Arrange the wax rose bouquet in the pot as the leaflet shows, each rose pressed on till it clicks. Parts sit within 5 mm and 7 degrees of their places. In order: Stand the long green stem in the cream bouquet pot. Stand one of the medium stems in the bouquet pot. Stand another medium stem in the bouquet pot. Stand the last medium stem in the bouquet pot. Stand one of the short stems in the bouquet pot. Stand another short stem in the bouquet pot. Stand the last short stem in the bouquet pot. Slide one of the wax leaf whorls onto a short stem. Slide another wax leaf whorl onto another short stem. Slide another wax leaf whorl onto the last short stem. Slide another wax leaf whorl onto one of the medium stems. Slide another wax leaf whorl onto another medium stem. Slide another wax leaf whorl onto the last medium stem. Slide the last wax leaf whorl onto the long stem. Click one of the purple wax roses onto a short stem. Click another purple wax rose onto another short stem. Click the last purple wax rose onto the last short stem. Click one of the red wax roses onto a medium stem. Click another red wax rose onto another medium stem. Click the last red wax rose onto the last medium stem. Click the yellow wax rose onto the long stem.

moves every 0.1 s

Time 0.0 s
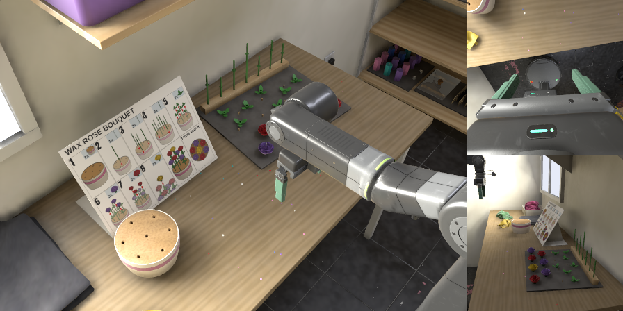C549 R534707413500600500574500567110e580624337

hold
R500500499
Re499495501
Re498490502
Re497485503
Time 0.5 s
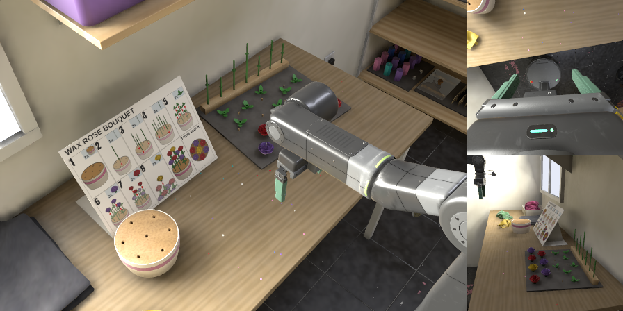C549 R534707413500600500574500567110e580622337

Re496484504
Re496484504
Re497486504
Re497488503
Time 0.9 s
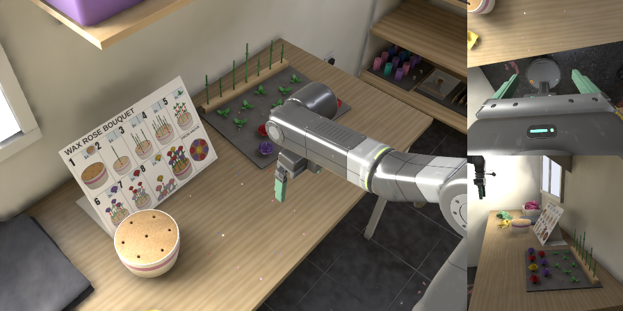C549 R534707413500600500574500567110e578615339

R501499499
hold
hold
hold
hold
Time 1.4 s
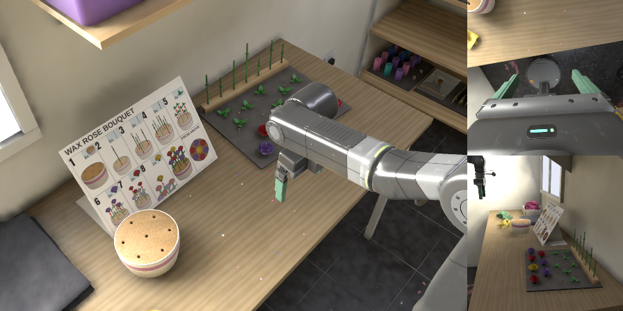C549 R534707413500600500574500567110e578614339

B501499500
B504495501
B509489501
B514481502
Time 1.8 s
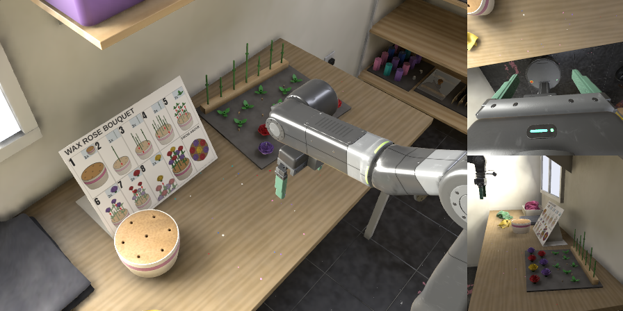C549 R534707415500600500574500567110e578614342

B520474503
B526468505
B530462505
B534457505
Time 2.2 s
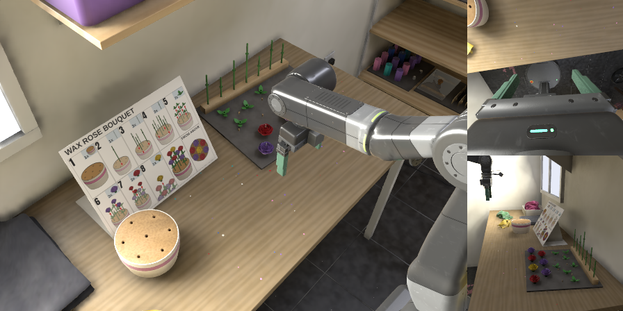C549 R536707434500600500573500568110e581614358

B537453506
B540449507
B542447507
B544445507
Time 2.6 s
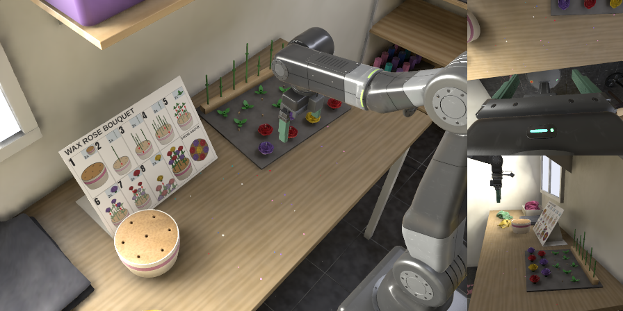C549 R538707460500600500572500569110e585614385

B544445507
B543445507
B542446507
B541448507
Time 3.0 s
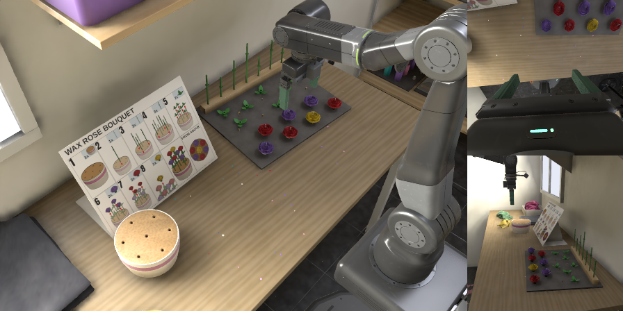C549 R540707489500600500570500571110e588614414

B538452506
B535457505
B531461505
B526466504
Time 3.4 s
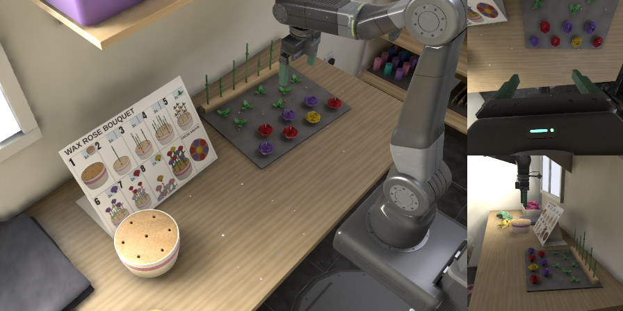C549 R541707511500600500569500572110e590614438

B521473504
B516480503
B511487502
B505494500
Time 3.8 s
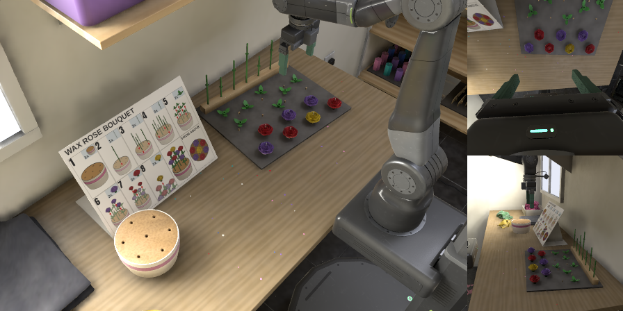C549 R541707520500600500569500573110e591614450

hold
hold
hold
hold
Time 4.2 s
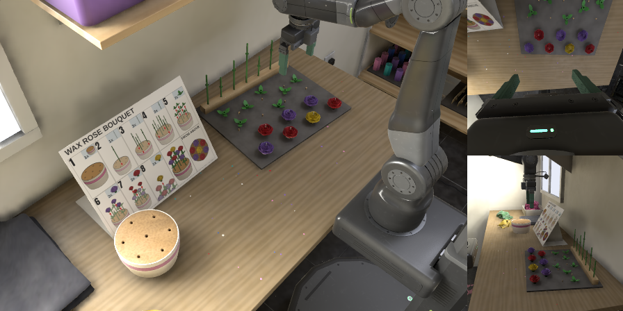C549 R542707520500600500569500573110e591614450

hold
hold
R499508503500500500460
R496518510500500500460
R489524522500500500460
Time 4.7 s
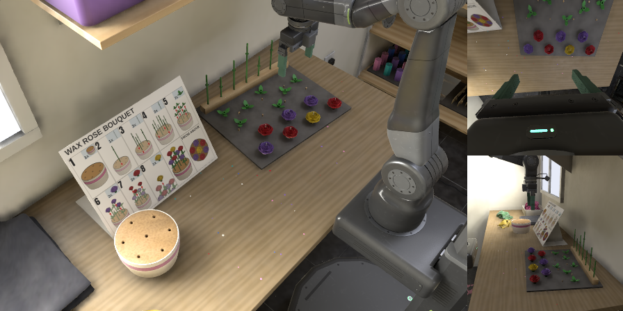C549 R541711522500600500569500573110e589615453

R483525533
R480521542500500500460
R478514546501500500460
R477510547501500501460
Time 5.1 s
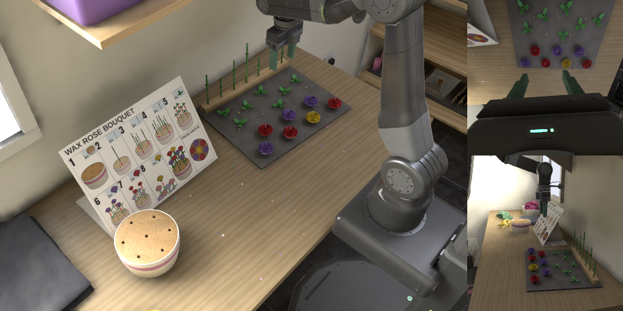C549 R532720539501600500569500573070e576622468

R477509547501500501460
R478509547500500500460
R477509548500500500480
R477510548
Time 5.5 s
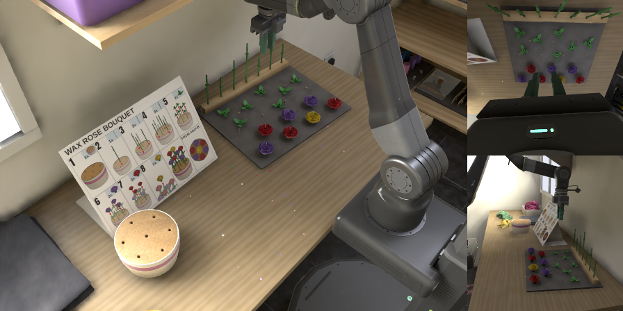C549 R522724560500600499569500573025e565633484

R477510547
R478510546
R479509543
R483507534
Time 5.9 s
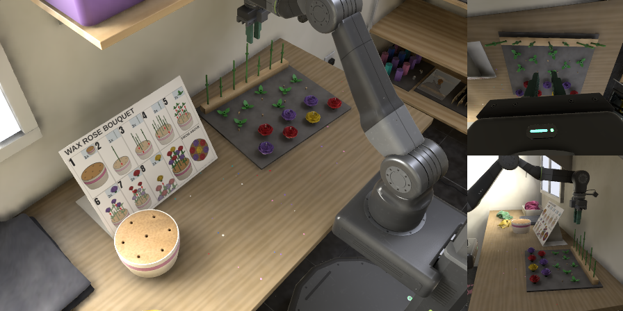C549 R512729580500600499569500573025e555651500

R489504523
R495501511
R499500503
hold
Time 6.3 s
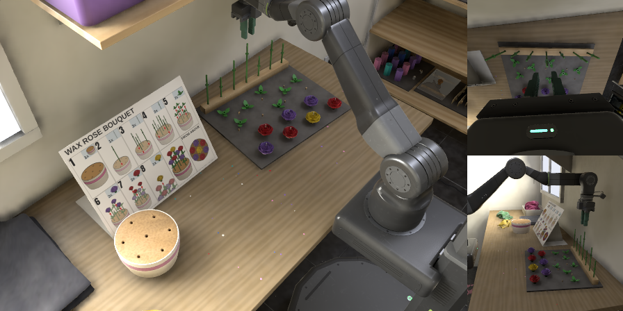C549 R509730587500600499569500573025e552659505

hold
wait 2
R500498498
hold
hold
